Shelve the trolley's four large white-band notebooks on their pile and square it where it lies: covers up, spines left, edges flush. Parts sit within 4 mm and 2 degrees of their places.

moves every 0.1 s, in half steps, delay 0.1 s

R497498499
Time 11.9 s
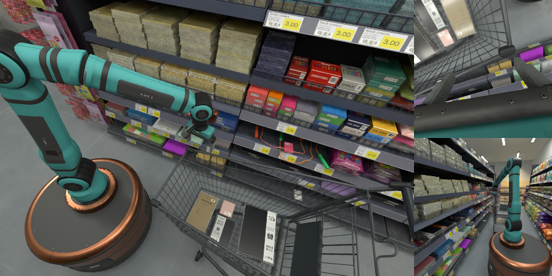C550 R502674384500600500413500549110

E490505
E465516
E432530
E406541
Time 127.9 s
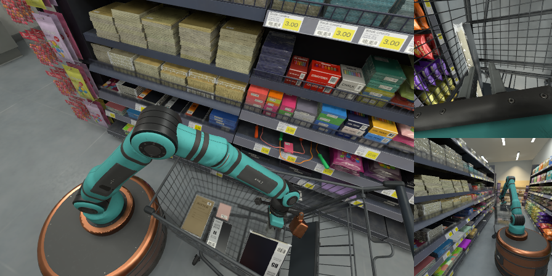C550 R580726303488589456525545586022

R482482447467500509500
R483486449469500509500
R485488454475500507500
R486490460479500506500
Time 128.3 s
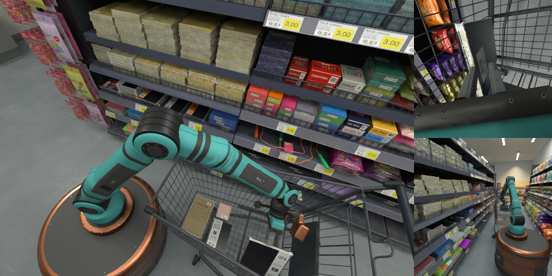C550 R578723295483579441522562576022

R488486466
R490480472
R493482481
hold
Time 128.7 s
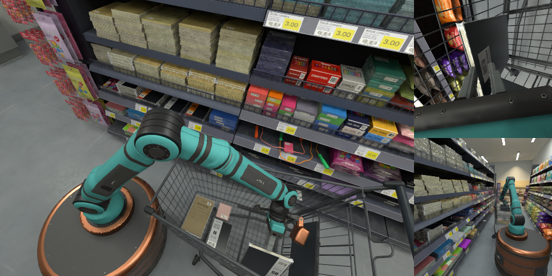C550 R576721289481572434520569569022

R497494497504500499500
R497498497510500497500
R497500497517500495500
R497502497523500493500
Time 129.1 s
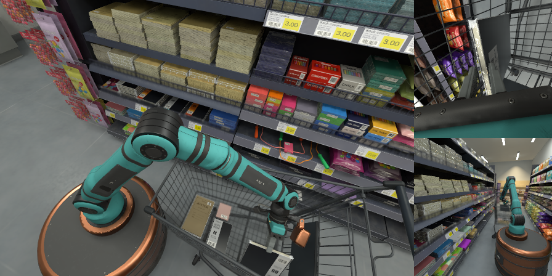C550 R575719288481573434520568570022

R497504497528500490500
R499506496532500489500
R498508494534500488500
R498512492535500490500
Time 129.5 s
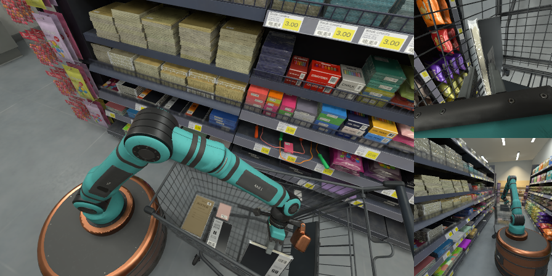C550 R575721287485583447523556580022

R496518493533500491500
R495522491531500491500
R495524491525500493500
R495522491519500493500
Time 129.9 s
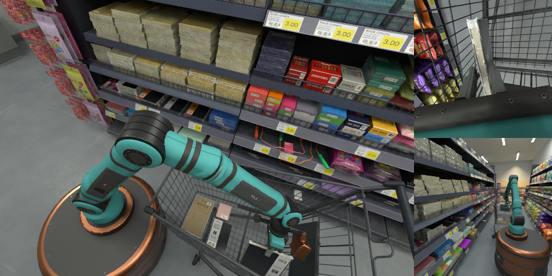C550 R575724286489592463526538589022

R496516495513500494500
hold
hold
R499496498500500500500
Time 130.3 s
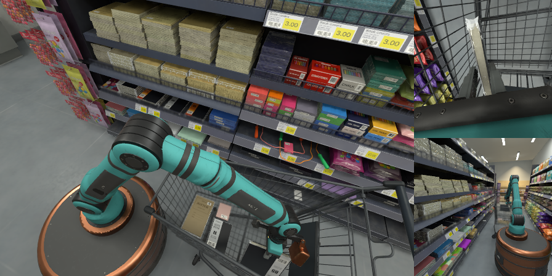C550 R575727285492596472527529592022

hold
hold
R498496499500500500478
hold
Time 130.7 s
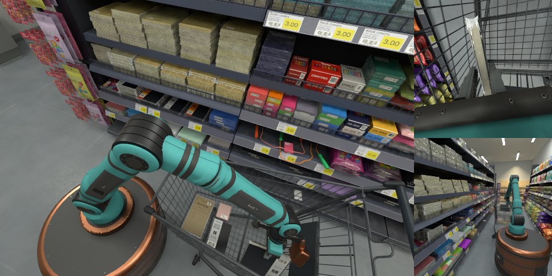C550 R575727285492596472527529592022

hold
hold
R500490500
R498472501
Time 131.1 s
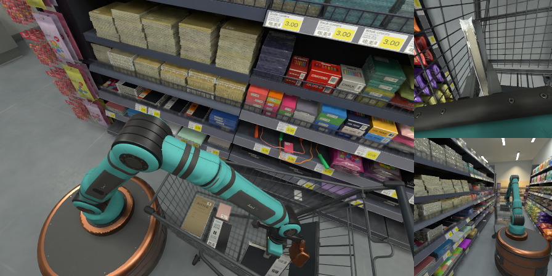C550 R575727285492596472527529592014

R499446502
R497418505500498500500
R491396511498496499500
R482386518498494499500
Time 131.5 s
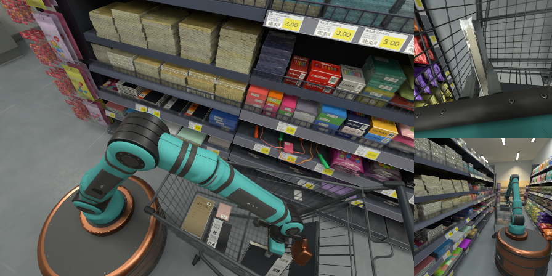C550 R575720285492596472526529592014

R470380525498490499500
R455380533498486499500
R443384542498482500500
R431390549498480500500
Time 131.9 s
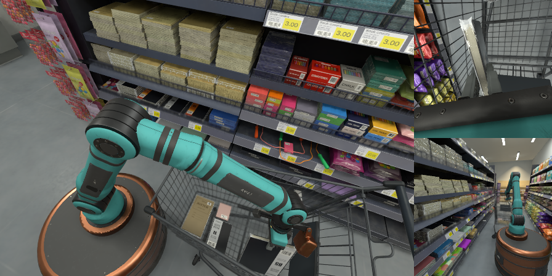C550 R571702289494596471522529593014

R423394554496478501500
R420398556496476499500
R417400560496476499500
R416404561496474498500
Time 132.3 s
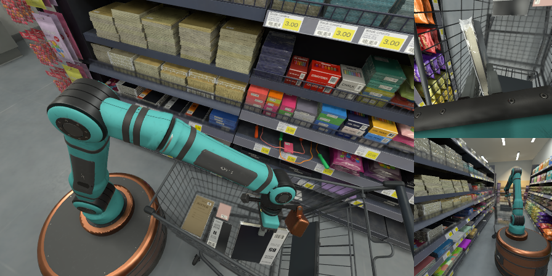C550 R559685298497595469510531595014

R416406564496474498500
R414410567494474498500
R414414570494474498500
R413418572494472498500
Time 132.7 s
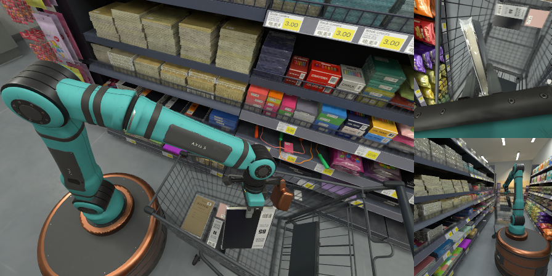C550 R545670308503594467496533594014

R412424577494472498500
R410428580493472495500
R410432583491472494500
R409436586491470494500
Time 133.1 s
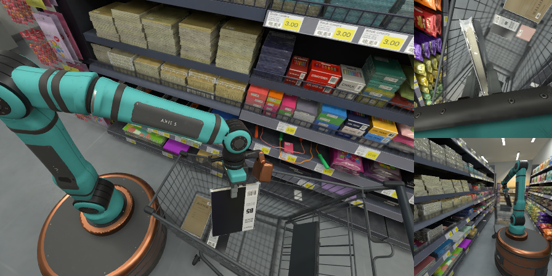C550 R531657321509593465481537591014

R411442588491470494500
R410446591491470493500
R410452595492470493500
R411456597490470492500
